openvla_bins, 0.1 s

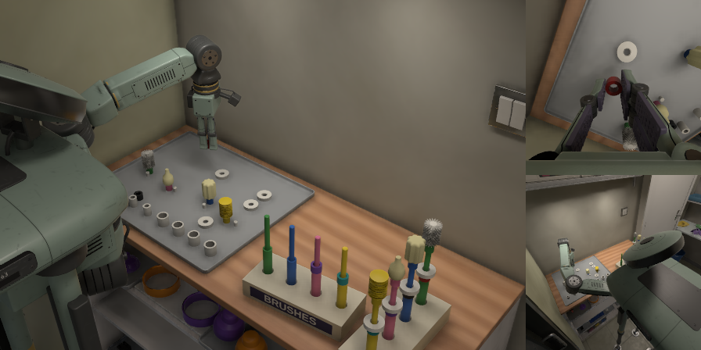R -137 -91 1713, 1 82 58, -18 57 -80, 21. Base. Camera 993, -2 -82 -57

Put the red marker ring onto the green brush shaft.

134 133 110 128 128 128 34 128 128 128
